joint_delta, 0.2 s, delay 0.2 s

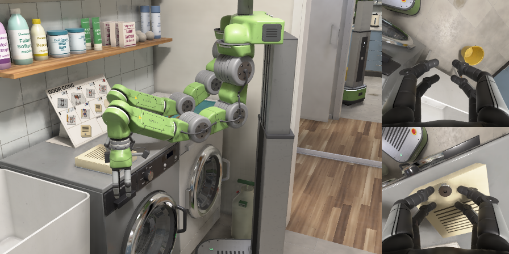R joints -37 39 12 62 117 146 112, 540 124 910, 5 -5 -100, 71 71 0, 44, tips 19 -29 146, 18 31 146, -18 27 146, -18 -27 146. L joints 39 4 67 45 57 -150 -59, 447 518 949, -2 9 -100, -17 98 9, 25, tips 18 20 146, 18 -20 147, -18 -20 146, -18 20 146. Torso joints 701. Base. Camera 190 1635 1573, 3 -94 -34, -100 -4 0

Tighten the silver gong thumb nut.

R500498508499490512490496t500501500i500497501m500500499r500500500 L500500500500500500500499i500500500m500500500r500500500 B500500500
